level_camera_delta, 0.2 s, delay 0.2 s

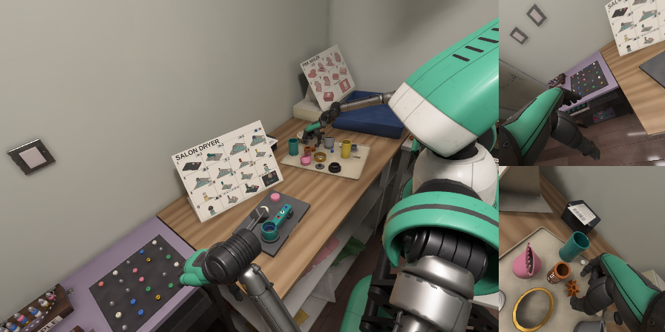R 218 749 1140, 0 100 0, -85 0 53, 29, tips 15 16 124, 15 77 125, 6 43 74, -10 40 66, -21 39 59. L -150 521 294, 0 100 0, 85 0 -52, 96, tips 15 12 123, 21 -106 124, 4 -106 125, -13 -107 122, -28 -104 102. Base. Camera 799, -9 59 80, 99 15 0

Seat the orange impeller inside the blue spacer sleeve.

R501518500500501500501t500500500i500500500m500500500r500500500l500500500 L500500500 B500500500
